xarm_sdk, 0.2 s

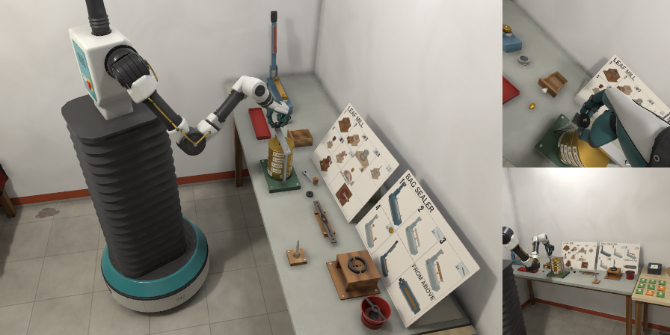R 519 -350 221, 0 0 -100, 97 -25 0, 23, tips 14 27 124, 24 65 125, 6 65 125, -10 40 61, -21 40 55. Base. Camera -392 -1488 1215, 43 63 -65, 82 -57 0
arm.set_servo_cartesian([519.1, -349.7, 221.2, 179.9, -0.2, 75.4])
arm.set_gripper_position(205)
arm.move_thumb(13.7, 27.0, 123.8)
arm.move_index(23.9, 65.3, 125.3)
arm.move_middle(6.1, 65.2, 125.3)
arm.move_ring(-9.6, 40.0, 61.2)
arm.move_little(-20.8, 40.1, 55.3)
base.move(0.0, 0.0, 0.0)

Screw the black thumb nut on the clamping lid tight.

arm.set_servo_cartesian([519.7, -348.3, 222.5, 179.8, 0.4, 45.4])
arm.set_gripper_position(75)
arm.move_thumb(16.7, 37.0, 121.1)
arm.move_index(22.7, 58.8, 123.5)
arm.move_middle(6.0, 58.7, 123.2)
arm.move_ring(-9.6, 40.0, 58.2)
arm.move_little(-20.8, 40.1, 53.3)
base.move(0.2, 0.0, 0.0)
